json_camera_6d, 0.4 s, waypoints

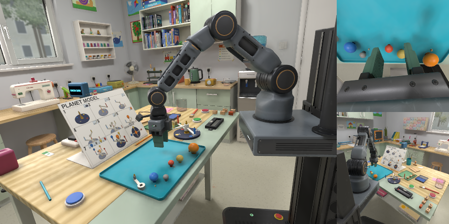R -29 120 781, 8 96 28, 34 -30 89, 42. Base. Camera 437, -8 -96 -28
{"arm": {"position": [-0.029, 0.120, 0.781], "rotation": [-0.938, -0.021, 0.346, 0.336, -0.295, 0.894], "gripper": 0.042}, "base": [0.000, 0.000, 0.000]}

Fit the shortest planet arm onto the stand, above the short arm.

{"arm": {"position": [-0.056, 0.153, 0.725], "rotation": [-0.978, 0.128, -0.162, -0.192, -0.270, 0.944], "gripper": 0.042}, "base": [0.000, 0.000, 0.000]}
